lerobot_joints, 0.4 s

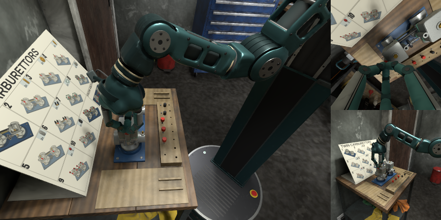R joints 29 21 90 8 -72 168, 507 -221 147, 1 0 -100, -96 29 -1, 0, tips 0 -6 153, 6 4 151, -6 4 153. Torso joints 836. Base. Camera 657 40 520, -52 -46 -72, -72 69 8
{"j1.pos": 29.2, "j2.pos": 21.2, "j3.pos": 90.1, "j4.pos": 8.5, "j5.pos": -71.9, "j6.pos": 167.7, "grip.pos": 0, "thumb_x.pos": 0.0, "thumb_y.pos": -6.2, "thumb_z.pos": 152.9, "index_x.pos": 6.2, "index_y.pos": 3.6, "index_z.pos": 151.4, "middle_x.pos": -6.4, "middle_y.pos": 3.7, "middle_z.pos": 153.2, "t1.pos": 835.7, "forward.pos": 0.0, "left.pos": 0.0, "turn_left.pos": 0.0}

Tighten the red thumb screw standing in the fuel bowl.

{"j1.pos": 29.2, "j2.pos": 21.1, "j3.pos": 90.4, "j4.pos": 8.1, "j5.pos": -72.1, "j6.pos": 168.2, "grip.pos": 11, "thumb_x.pos": 0.0, "thumb_y.pos": 12.9, "thumb_z.pos": 142.0, "index_x.pos": -13.9, "index_y.pos": -8.5, "index_z.pos": 137.4, "middle_x.pos": 17.6, "middle_y.pos": -10.3, "middle_z.pos": 136.3, "t1.pos": 835.3, "forward.pos": 0.0, "left.pos": 0.0, "turn_left.pos": 0.0}
